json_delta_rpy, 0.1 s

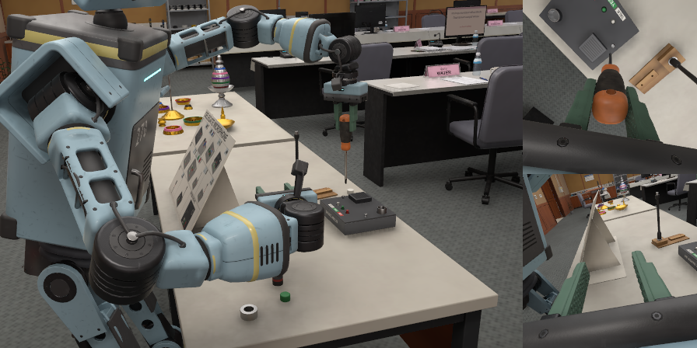R 382 -130 221, -24 97 -5, 97 24 0, 50. L 587 265 255, 3 1 -100, -80 60 -1, 32. Base. Camera 387 -1139 608, -3 94 -33, 100 2 -4

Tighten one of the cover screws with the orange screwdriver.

{"left": {"position": {"x": -0.7, "y": -0.5, "z": -4.2}, "grip": 0.01}}
